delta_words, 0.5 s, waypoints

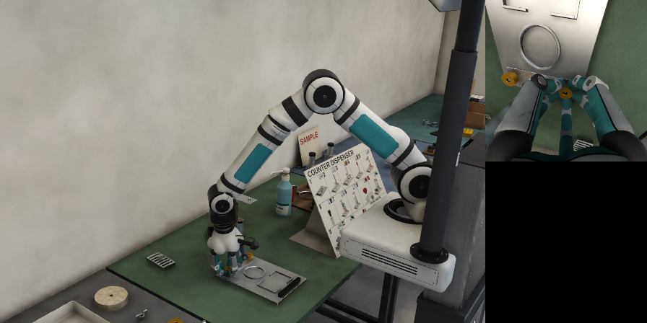R -15 912 1423, 10 99 14, -99 12 -12, 18, tips 0 -17 146, 15 -4 145, 10 13 146, -10 15 146, -18 -6 147. Base. Camera 943, 1 37 93, 100 -3 0

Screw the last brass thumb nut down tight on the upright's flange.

R right 1 tipaway 0 open 5t500496499i503499500m502503500r498503500l497499499 B500500500
